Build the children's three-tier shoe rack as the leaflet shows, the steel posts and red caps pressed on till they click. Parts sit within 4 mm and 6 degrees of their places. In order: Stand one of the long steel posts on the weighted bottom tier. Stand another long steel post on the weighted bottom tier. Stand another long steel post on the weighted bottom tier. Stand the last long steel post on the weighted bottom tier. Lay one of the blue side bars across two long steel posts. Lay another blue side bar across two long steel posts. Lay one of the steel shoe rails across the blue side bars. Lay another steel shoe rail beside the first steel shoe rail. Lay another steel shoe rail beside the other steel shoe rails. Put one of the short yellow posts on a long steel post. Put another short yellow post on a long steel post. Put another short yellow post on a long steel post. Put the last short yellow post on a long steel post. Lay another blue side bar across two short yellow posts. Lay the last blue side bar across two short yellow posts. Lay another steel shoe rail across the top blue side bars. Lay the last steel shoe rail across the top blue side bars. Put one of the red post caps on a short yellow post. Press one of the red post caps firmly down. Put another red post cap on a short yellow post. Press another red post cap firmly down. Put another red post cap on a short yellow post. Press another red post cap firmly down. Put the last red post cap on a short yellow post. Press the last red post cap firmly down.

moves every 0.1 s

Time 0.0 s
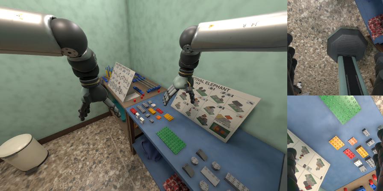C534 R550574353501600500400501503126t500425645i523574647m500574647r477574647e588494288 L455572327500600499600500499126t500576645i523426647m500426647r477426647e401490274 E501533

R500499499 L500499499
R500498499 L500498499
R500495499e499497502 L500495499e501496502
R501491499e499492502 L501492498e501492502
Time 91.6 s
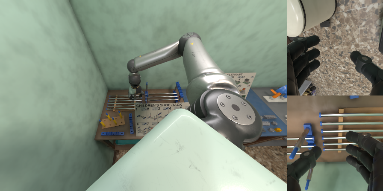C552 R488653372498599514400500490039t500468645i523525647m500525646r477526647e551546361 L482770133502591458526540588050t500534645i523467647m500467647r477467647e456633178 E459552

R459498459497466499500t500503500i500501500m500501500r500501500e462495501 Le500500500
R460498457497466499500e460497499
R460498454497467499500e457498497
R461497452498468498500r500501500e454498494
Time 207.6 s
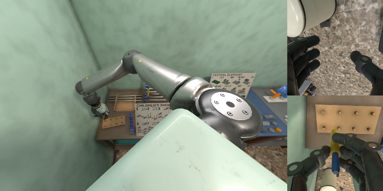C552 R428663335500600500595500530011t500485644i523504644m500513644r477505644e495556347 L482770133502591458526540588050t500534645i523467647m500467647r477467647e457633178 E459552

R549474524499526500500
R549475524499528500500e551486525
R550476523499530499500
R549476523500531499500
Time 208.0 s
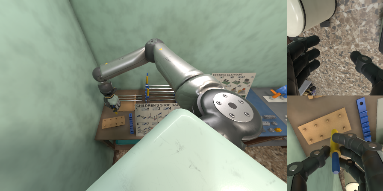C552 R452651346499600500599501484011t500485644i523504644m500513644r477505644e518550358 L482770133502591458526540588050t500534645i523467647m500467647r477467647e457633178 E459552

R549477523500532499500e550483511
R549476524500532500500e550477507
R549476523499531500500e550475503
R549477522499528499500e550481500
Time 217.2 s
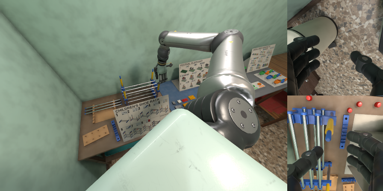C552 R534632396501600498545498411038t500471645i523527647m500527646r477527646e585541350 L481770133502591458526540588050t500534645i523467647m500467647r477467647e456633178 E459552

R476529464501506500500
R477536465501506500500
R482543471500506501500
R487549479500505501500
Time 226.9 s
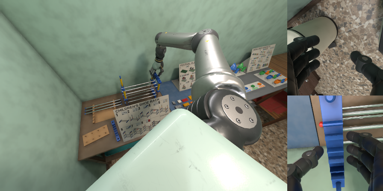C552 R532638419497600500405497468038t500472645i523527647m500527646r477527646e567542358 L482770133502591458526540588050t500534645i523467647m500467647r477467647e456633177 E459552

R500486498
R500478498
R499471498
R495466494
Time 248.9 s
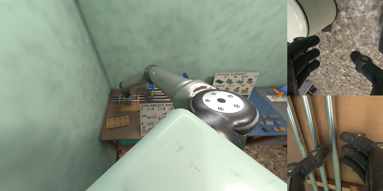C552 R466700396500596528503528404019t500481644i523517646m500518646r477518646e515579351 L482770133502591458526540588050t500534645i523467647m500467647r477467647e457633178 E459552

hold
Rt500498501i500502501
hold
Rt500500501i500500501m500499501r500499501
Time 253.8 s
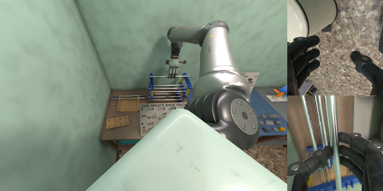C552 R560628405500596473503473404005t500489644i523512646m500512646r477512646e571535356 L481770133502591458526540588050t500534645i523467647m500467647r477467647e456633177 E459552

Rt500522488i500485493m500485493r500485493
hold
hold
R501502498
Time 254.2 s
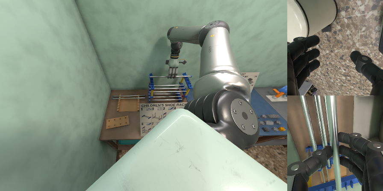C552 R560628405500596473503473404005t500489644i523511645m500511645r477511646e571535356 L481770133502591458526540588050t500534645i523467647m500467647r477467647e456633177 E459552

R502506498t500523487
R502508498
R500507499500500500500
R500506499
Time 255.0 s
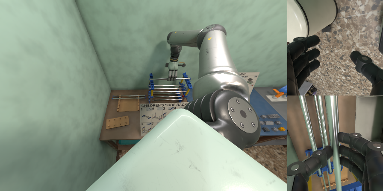C552 R560635405501596472503472404005t500489644i523511645m500511645r477511646e570538356 L481770133502591458526540588050t500534645i523467647m500467647r477467647e456633177 E459552

R500505498
R500502499
R500500499
hold
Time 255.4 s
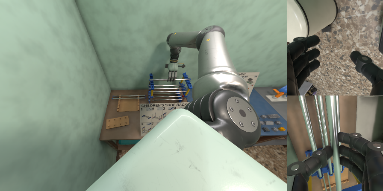C552 R560636405501596472503472404005t500489644i523511645m500511645r477511646e570539356 L481770133502591458526540588050t500534645i523467647m500467647r477467647e456633177 E459552

hold
Rt500512495i500492497m500492497r500492497
Rt500501500i500499500m500499500r500499500
Rt500499500i500501500m500501500r500501500
hold
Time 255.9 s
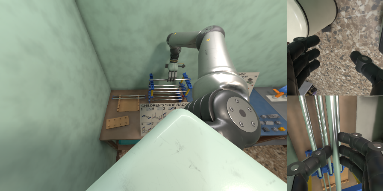C552 R560636405501596472503472404009t500487644i523513646m500513646r477513646e570539357 L481770133502591458526540588050t500534645i523467647m500467647r477467647e456633178 E459552

Rt500500499i500501499m500501499r500501499
Rt500500499i500501500m500501500r500501500
Rt500497500i500504500m500504500r500504500
Rt500496500
Ri500502500m500502500r500502500
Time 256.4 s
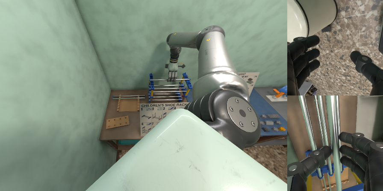C552 R560636405501596472503472404014t500485644i523516646m500516646r477516646e570539356 L482770133502591458526540588050t500534645i523467647m500467647r477467647e456633177 E459552

Rt500497500i500501500m500502500r500502500
Rt500497501i500501501m500501501
Ri500502501m500502501r500502501
R499494499t500498501
R499487501
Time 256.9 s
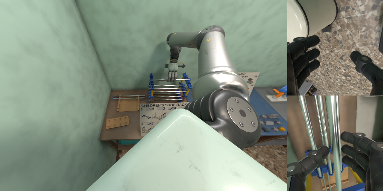C552 R560636405501596472503472404020t500481645i523518646m500518647r477518647e570539356 L481770133502591458526540588050t500534645i523467647m500467647r477467647e456633177 E459552

R497480503500501500500
R492476502500504499500t500499500
R481477499500510499500
R467482497500519500500
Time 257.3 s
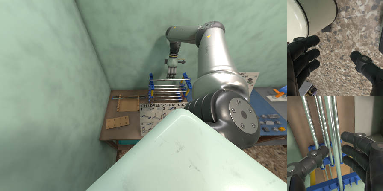C552 R556627406499596473495473404021t500480645i523518646m500518647r477519647e568535357 L481770133502591458526540588050t500534645i523467647m500467647r477467647e456633177 E459552

R458489496500526500500e498495500
R455494495499530500500e504498498
R456497495500531501500
R459499495500532501500
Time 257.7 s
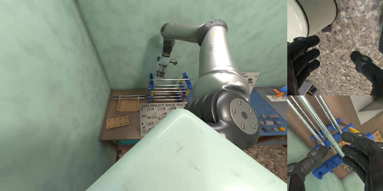C552 R537624405488596476455473415021t500480645i523518646m500518647r477519647e570534356 L482770133502591458526540588050t500534645i523467647m500467647r477467647e456633177 E459552

R462499495500533501500
R464500496500534501500
R465500496500534501500
R465500495499533500500
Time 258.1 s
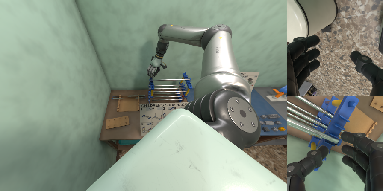C552 R522625404478596484423473442021t500480645i523518646m500518647r477519647e575538354 L481770133502591458526540588050t500534645i523467647m500467647r477467647e456633177 E459552

R465500495499533500500
R466500496500533501500e503504499
R468500496500533501500e500502500
R467500495500532501500e496501502
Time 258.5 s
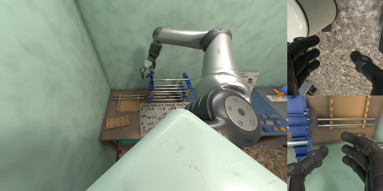C552 R505626403473596497404473492021t500480645i523518646m500518647r477519647e576540354 L482770133502591458526540588050t500534645i523467647m500467647r477467647e456633177 E459552

R467501494500532501500
R466502495500533500500
R466503496500533500500
R465505495500533500500
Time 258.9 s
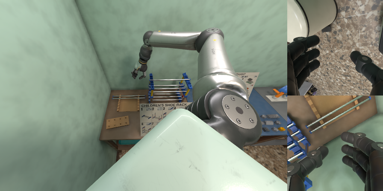C552 R490627402475596511412473538021t500480645i523518646m500518647r477519647e569541357 L481770133502591458526540588050t500534645i523467647m500467647r477467647e457633178 E459552

R464509495500533500500
R464514495500533501500e461503508
R465522495500532501500
R466531495500532500500
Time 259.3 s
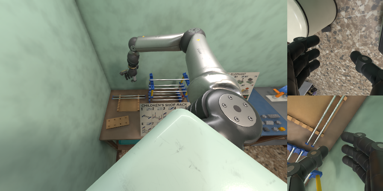C552 R475634402483596522441473576021t500480645i523518646m500518647r477519647e552543361 L482770133502591458526540588050t500534645i523467647m500467647r477467647e455633177 E459552

R472541496500529500500
R481550497500524500500
R492556498500519500500e468530497
R498558498500516501500e474531495 Le503499501
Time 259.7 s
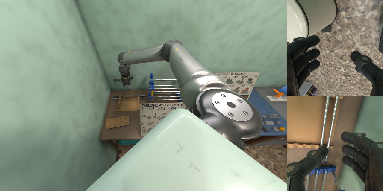C552 R466652401492596526470473592021t500480645i523518646m500518647r477519647e535554361 L482770133502591458526540588050t500534645i523467647m500467647r477467647e456633177 E459552

R501555499501514501500e480533493
R501553499501512500500e480533490
R501548499500509500500e480531489
R500541498500507500500 Le497500500
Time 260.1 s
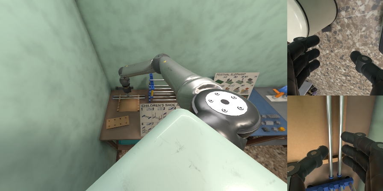C552 R466679401498596527491473596021t500480645i523518646m500518647r477519647e525569357 L482770133502591458526540588050t500534645i523467647m500467647r477467647e457633178 E459552

R500531499501506500500
R501522499501504501500e494521492
R501513499501502501500e499515494
R502505499
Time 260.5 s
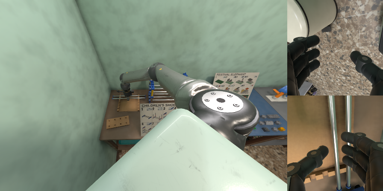C552 R466690401499596527497473596021t500480645i523518646m500518647r477519647e521578353 L482770133502591458526540588050t500534645i523467647m500467647r477467647e457633178 E459552

hold
hold
hold
hold
hold
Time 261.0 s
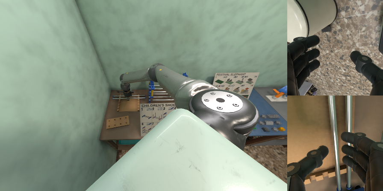C552 R466690401499596528497472596021t500480645i523518646m500518647r477519647e521578353 L482770133502591458526540588050t500534645i523467647m500467647r477467647e457633178 E459552

R501499500
hold
hold
hold
R500505501
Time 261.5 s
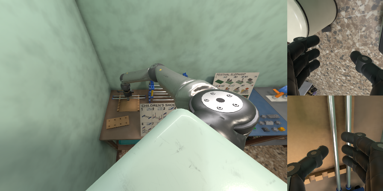C552 R466690401499596528497472596021t500480645i523518646m500518647r477519647e521578353 L482770133502591458526540588050t500534645i523467647m500467647r477467647e457633178 E459552

R499513503
R499517504
R500518505
R501514504
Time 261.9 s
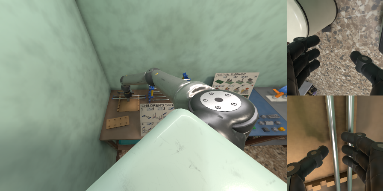C552 R466697403499596528497472596021t500480645i523518646m500518647r477519647e516583349 L482770133502591458526540588050t500534645i523467647m500467647r477467647e457633178 E459552

R501510501
R501504500
hold
hold
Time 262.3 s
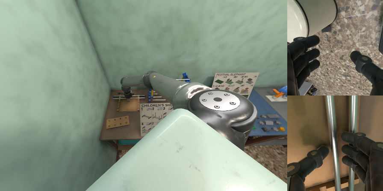C552 R465700404499596528497472596020t500481644i523518646m500518647r477518647e514586348 L482770133502591458526540588050t500534645i523467647m500467647r477467647e457633178 E459552

Rt500500501i500499500m500498500r500498500
R501501500t500504501i500495500m500495500r500495500
Rm500495500r500495500
Rt500504500i500495500m500495500r500495500
Rt500505500i500495500m500495500r500495500
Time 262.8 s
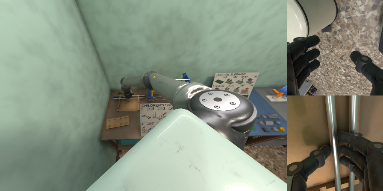C552 R465700404499596528497472596011t500485645i523513647m500513647r477513647e513586347 L482770133502591458526540588050t500534645i523467647m500467647r477467647e457633178 E459552

Rt500503499i500499499m500498499r500498499
Rt500514494i500494497m500493497r500493497
Rt500524487i500488494m500487494r500487494
R501498500t500527484i500486494m500486493r500486493
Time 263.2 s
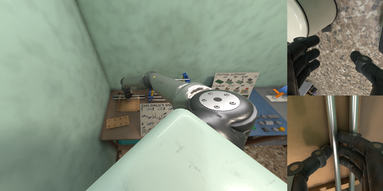C552 R466700404499596528497472596006t500488644i523512645m500511646r477511646e514586347 L482770133502591458526540588050t500534645i523467647m500467647r477467647e457633178 E459552

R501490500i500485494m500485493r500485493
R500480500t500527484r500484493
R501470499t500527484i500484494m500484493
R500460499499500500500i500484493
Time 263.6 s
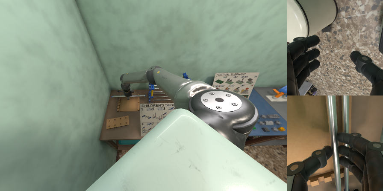C552 R466693404499596528497472596006t500488643i523512646m500511646r477511646e519581351 L482770133502591458526540588050t500534645i523467647m500467647r477467647e457633178 E459552

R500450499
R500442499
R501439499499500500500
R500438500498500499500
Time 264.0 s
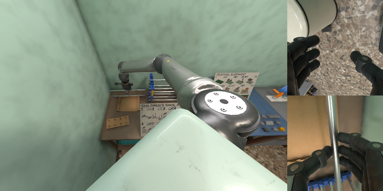C552 R466666404499596527497473596006t500488643i523511646m500511646r477511646e528568358 L482770133502591458526540588050t500534645i523467647m500467647r477467647e457633178 E459552

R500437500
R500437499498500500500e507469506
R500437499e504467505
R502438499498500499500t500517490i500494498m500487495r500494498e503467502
